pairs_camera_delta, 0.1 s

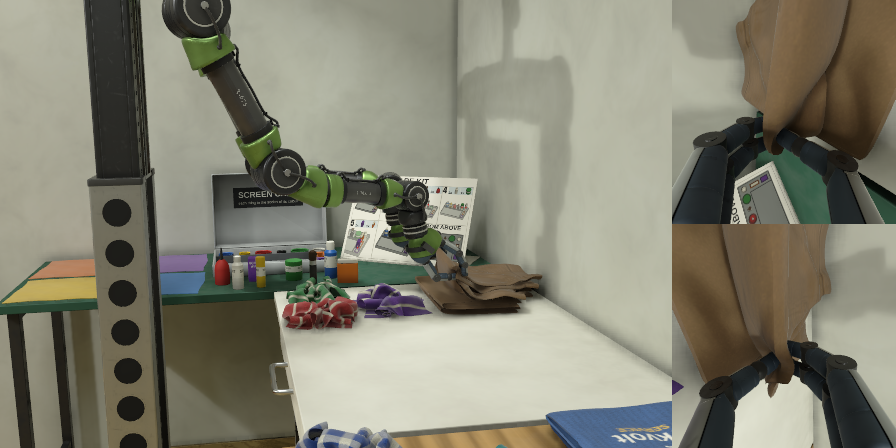R 306 120 1812, 78 60 21, 62 -79 -5, 1, tips 0 -11 143, 12 7 146, -12 6 147. L 279 86 2021, 78 59 21, -61 79 4, 1, tips 0 0 139, 12 -20 146, -12 -16 147. Base. Camera 1326, -2 -99 -17

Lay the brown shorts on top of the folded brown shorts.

R: position x=-21 y=+23 z=+1 rotation rx=-0.1 ry=-0.1 rz=+0.7 grip=-1 thumb thumb_x=+0 thumb_y=+27 thumb_z=-16 index index_x=+0 index_y=-23 index_z=-13 middle middle_x=+0 middle_y=-27 middle_z=-15 | L: position x=-21 y=+23 z=+1 rotation rx=+0.0 ry=-0.2 rz=+1.2 grip=-1 thumb thumb_x=+0 thumb_y=-19 thumb_z=-11 index index_x=+0 index_y=+20 index_z=-8 middle middle_x=+0 middle_y=+26 middle_z=-12 | base forward=+0 left=+0 turn_left=+0.0
